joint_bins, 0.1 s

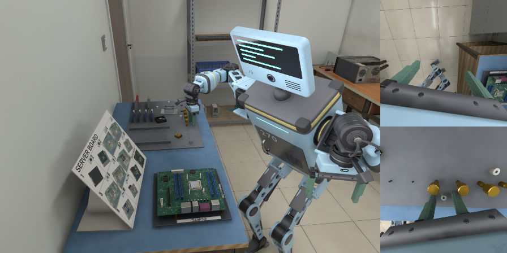R joints 114 125 -86 134 -89 84 24, 220 -521 23, 0 0 -100, -25 -97 0, 39. L joints 153 75 -87 117 114 -115 93, 380 379 225, -1 0 -100, 71 -71 -1, 110. Torso joints 323. Base. Camera 1019 610 751, -50 -72 -48, -82 57 -1

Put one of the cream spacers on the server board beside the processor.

128 128 128 128 128 128 128 90 128 128 128 128 128 128 128 255 128 128 128 128
